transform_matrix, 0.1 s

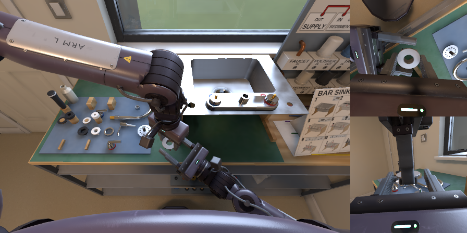R 360 19 185, 58 79 19, 80 -59 0, 65. L 360 18 194, 0 0 -100, 60 80 0, 48. Base. Head 0 53. Camera 128 -1 645, 60 0 -80, 0 -100 0
right matrix: -0.119 0.804 0.583 0.360 -0.155 -0.595 0.789 0.019 0.981 0.003 0.195 0.185; gripper: 0.065
left matrix: -0.802 0.598 0.003 0.360 0.598 0.802 -0.004 0.018 -0.005 -0.001 -1.000 0.194; gripper: 0.048
base: 0.000 0.000 0.000
head: 0.001 0.925

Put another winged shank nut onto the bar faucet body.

right matrix: -0.117 0.804 0.583 0.361 -0.155 -0.594 0.789 0.018 0.981 0.002 0.194 0.184; gripper: 0.025
left gripper: 0.038
